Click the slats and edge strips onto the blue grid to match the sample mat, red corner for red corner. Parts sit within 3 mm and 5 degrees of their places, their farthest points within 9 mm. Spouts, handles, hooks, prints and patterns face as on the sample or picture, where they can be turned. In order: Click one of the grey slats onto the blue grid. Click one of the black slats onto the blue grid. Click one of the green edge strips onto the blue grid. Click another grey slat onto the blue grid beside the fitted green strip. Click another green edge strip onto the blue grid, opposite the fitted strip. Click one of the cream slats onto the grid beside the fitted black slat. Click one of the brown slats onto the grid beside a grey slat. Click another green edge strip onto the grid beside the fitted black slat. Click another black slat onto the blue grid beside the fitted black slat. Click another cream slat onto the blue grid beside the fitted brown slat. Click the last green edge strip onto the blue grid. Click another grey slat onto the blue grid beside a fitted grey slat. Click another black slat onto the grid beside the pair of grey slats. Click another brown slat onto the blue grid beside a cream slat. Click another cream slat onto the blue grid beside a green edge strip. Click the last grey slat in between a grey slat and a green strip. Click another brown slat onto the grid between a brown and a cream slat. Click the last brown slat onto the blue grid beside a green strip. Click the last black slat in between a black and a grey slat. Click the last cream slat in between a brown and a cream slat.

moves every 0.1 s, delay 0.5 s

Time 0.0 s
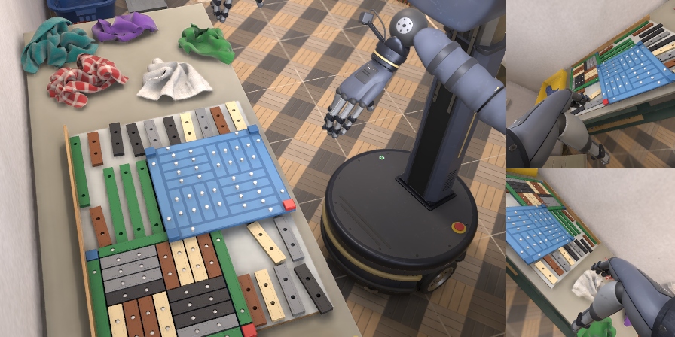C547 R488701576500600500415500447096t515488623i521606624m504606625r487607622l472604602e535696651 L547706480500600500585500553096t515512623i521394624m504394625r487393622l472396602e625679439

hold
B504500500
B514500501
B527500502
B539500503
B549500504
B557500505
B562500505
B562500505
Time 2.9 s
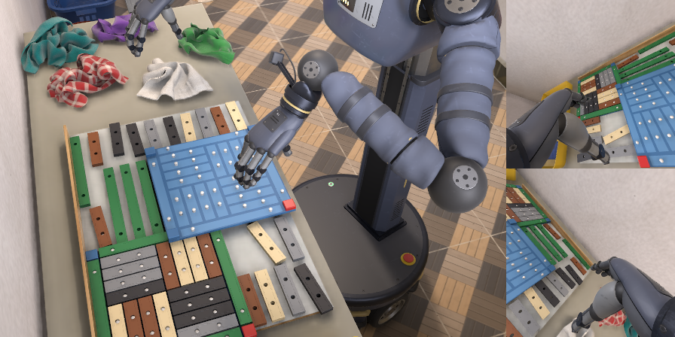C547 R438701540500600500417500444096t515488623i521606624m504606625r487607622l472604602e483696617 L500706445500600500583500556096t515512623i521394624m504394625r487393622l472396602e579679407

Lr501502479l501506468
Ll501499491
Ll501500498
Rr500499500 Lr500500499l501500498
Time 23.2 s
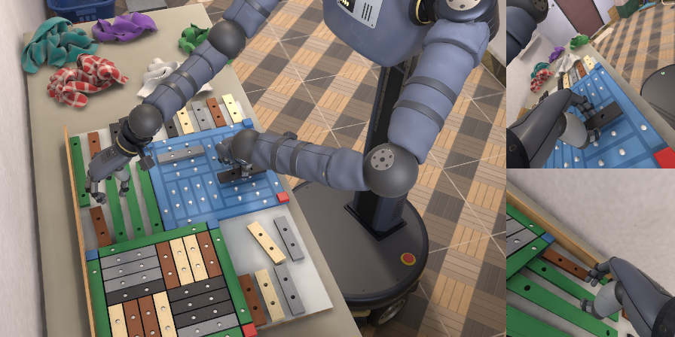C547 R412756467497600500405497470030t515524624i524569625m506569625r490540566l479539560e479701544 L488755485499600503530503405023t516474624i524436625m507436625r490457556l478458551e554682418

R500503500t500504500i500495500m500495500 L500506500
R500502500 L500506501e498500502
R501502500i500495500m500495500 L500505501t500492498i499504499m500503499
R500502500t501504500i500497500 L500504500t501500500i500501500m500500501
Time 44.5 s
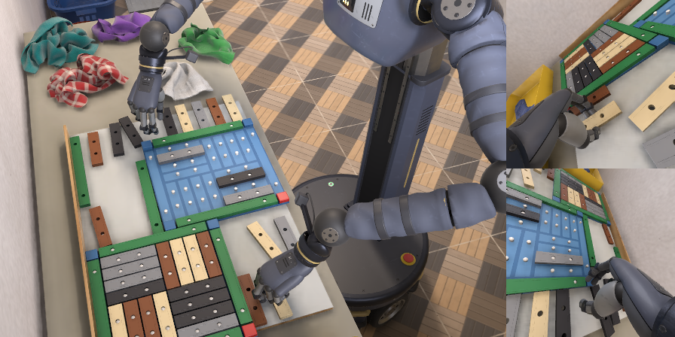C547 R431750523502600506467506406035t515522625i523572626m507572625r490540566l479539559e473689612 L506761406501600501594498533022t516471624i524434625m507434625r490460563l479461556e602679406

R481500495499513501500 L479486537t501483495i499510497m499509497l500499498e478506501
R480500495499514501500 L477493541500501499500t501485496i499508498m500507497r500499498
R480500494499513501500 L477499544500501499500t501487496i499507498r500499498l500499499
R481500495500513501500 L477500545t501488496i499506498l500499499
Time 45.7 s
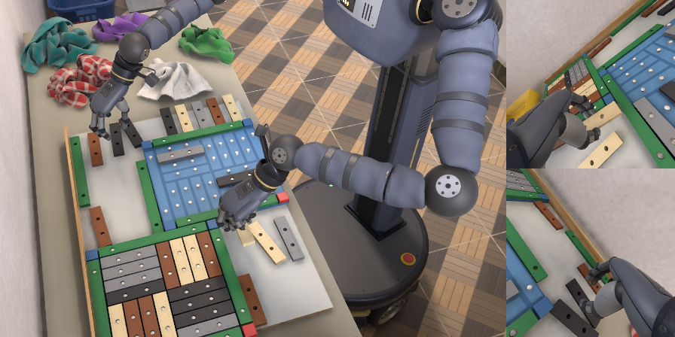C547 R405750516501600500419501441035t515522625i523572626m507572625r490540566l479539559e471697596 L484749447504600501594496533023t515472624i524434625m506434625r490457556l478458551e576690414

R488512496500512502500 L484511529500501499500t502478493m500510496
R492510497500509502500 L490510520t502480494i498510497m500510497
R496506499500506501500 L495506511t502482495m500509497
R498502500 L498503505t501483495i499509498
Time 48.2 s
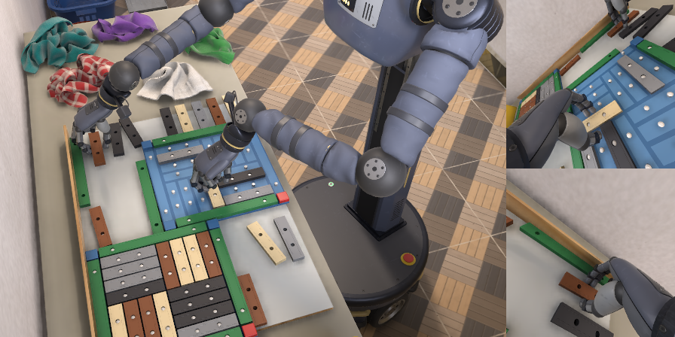C547 R393761513498600499404498472029t514523625i523566626m507567625r490540566l479539559e472701579 L474755477510599504595489531036t515479625i524428626m506428625r490459560l478460554e556699432

R499486500t502520494i498491497m500492497r500500497l500500498e496495507 L504521501i501495502
R498486500t502517495i499492498m500494498r500500497l500500498 Li501493502m500493502
R503486499t501515496i499493498l500500498 L506513501i502491503m501492503
R513485498t501514496m500495498r500501497l500501498 L506500501i502490503m501491503e497496497
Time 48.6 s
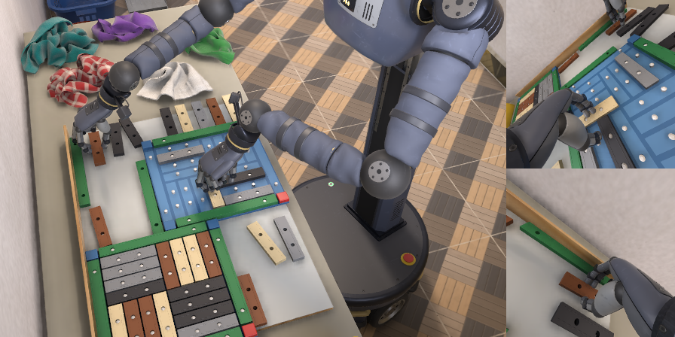C547 R393761513498600500404498472022t515527624i524564625m506565625r490540563l479539557e472701579 L474757477509600504595490531033t515479625i523431624m506431624r490460565l479461559e557700432

R525486498500500500500t501513497 L503490496i502490503m501491503
R537489497t501512497i499493498l500501499 L496484488500500499500
R548493497r499501499l500501499 L490483479499500501500i500501500m500501500
R553496497499500500500m499495498 L486487469499500502500i499504499m500504499
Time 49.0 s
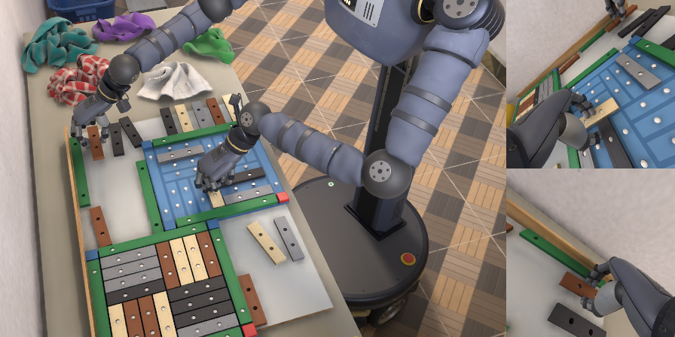C547 R393755514497600499404497472023t515527624i524565625m507566625r490540559l479539554e471700582 L474758477507600504595492531031t515479625i523433623m506432623r490460566l479461559e557701432

R555500496t501513497r499501499l500501499 L482489460499500503500i499505499
R555501496500499500500r500501499e517510513 L479486456499500504500e502484484
R556501496e517510511 L480484457499500504500e501483485
R555501497500500501500e518511508 L482484461499500504500e501486488
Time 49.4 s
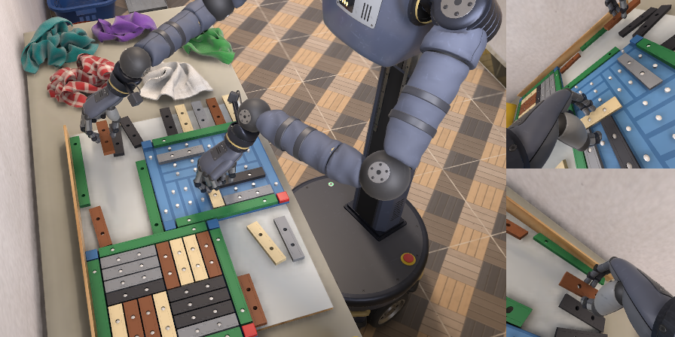C547 R409749512497600499404496472023t515527625i524565625m507566625r490541557l479541552e475703590 L473752472509600503595490531041t515479625i525423627m507423627r490460566l479461559e556697429

R556502497 L486487469499500504500e501490491
R556503496 L491491479499500503500e501494495
R552506496500499500500 L495495488e501496497
R546511497 L498499495
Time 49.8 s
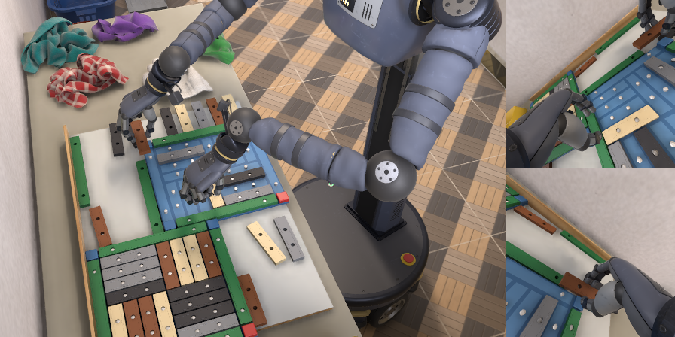C547 R433749510496600498404495471023t514527625i524565625m506566625r490542556l478542551e483708596 L464746455504600502595495531037t515479625i524428626m507427626r490460566l479461559e557691423

R537513498
R526510498500500500500 L500500501
R515506499
R506503500
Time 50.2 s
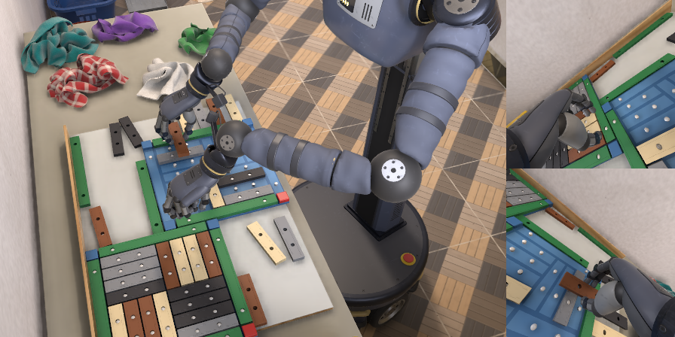C547 R456750509494600498404494471023t514527625i524565625m506566625r490542556l478542551e492713597 L459742445500600501595500531037t515479625i524428626m507427626r490460566l479461559e557688420

hold
hold
R499503500500502500500 L497501503t500496499i500503499m499502499
R499506500500504500500 L493503507t501491498i500505499m499505499r500500499l500499499
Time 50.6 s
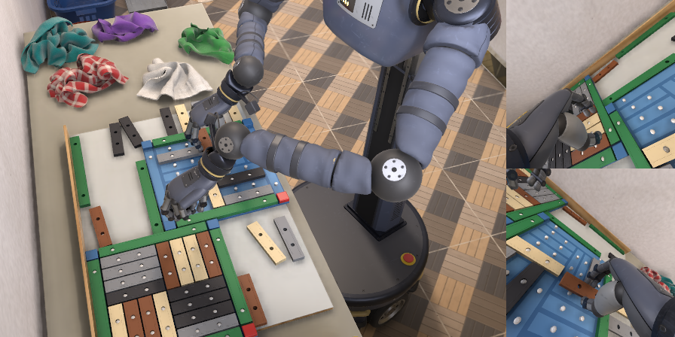C547 R468754508494600498404494471023t514527625i524565625m506566625r490542556l478542551e499717597 L459742444500600501595500531037t515479625i524428626m507427626r490460566l479461559e557687420

R499507500 L489505511t500497499i500502499m500502499r500500501l500499500
R500507500500501500500t501511498i499494499m500496499 L485507513t501493499i500503500m500503499r500500499l500499499
R500506500t500504500i500498500m500499500 L483508515500500499500t500504501i500498501m500499501r500500501l500500501
R500504500t500499500i500501500m500501500 L482508517m500499501
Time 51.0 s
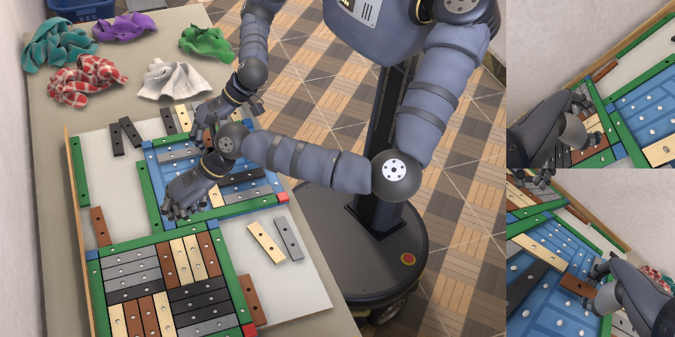C547 R468755508494600498404494472023t514527625i524565625m506566625r490542556l478542551e499717597 L459742445500600501595500531036t515479625i524428625m507427625r490460566l479461559e557688420

Rt500498500i500503500m500503501 L481508517
R500502500501500499500t500497499i500504499m500504500 L481508516500500499500i500499500
R500498500502500495500t500497500i500505500m500506501 L481508516
R501493501502500491500t501496499i500505500m500508501r500500503l500498504 L481508517
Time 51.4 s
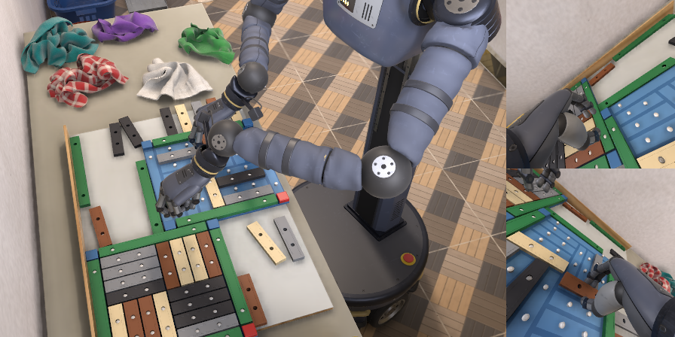C547 R468758508494600498403494475024t514527625i524564625m506565624r490542556l478542551e501718596 L454745449501600501595499531026t516472623i524432625m506431624r490460565l479460559e550689426

R507493502503500489500t501498499m500507501r500499504l500499503 L482506517500501500500e481496519
R513496504503500489500t501499500m500502501r500498507l501498506 L482502517
R512502503502500492500i500501500m500499500r500500504l500500503 L482501516500500499500
R507507502r500500504l500500503 L482503517
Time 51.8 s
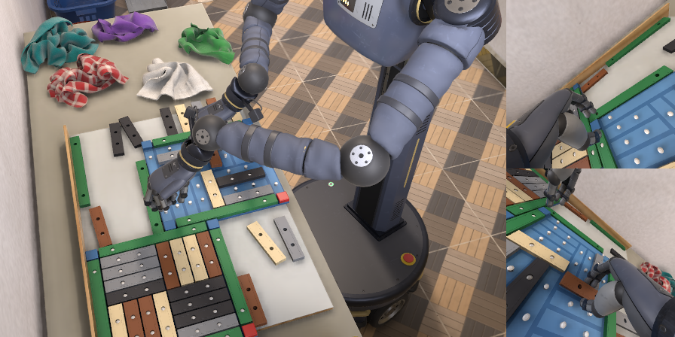C547 R468758508495600499403495475029t514523625i524567625m506567624r490542556l478542551e500718595 L446748457502600501595497531032t515477624i524430626m506430625r490460566l478461560e542690435

R502510501501500499500t500501500r500500502l500500502 L483507515e482493521
R502515501r500500502 L486511513500500500500e484491519
R503519502r500500502 L489511508e487493516
R504522502l501500501 L492509505e492495512
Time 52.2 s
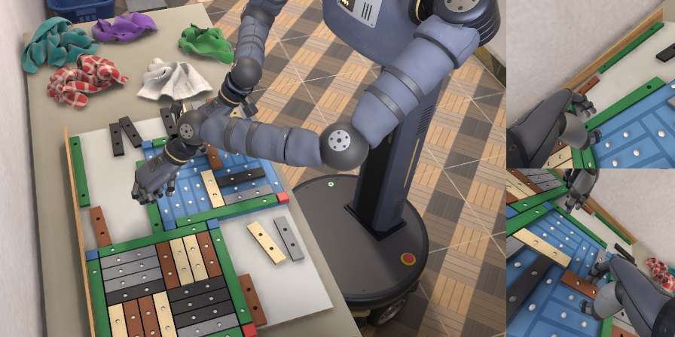C547 R472756509510599502404510475037t515521624i524572625m506574625r490541561l478540555e500718594 L438750464503600501595497530032t515477624i524429626m506429625r490460566l478461560e534688444

R504521503i501504502m501503502r500499501 L496505502
R505518503i501506503r500499501
R506507503i501508504m501506504l500499501
R504495504i501509504e494498500 L498502499
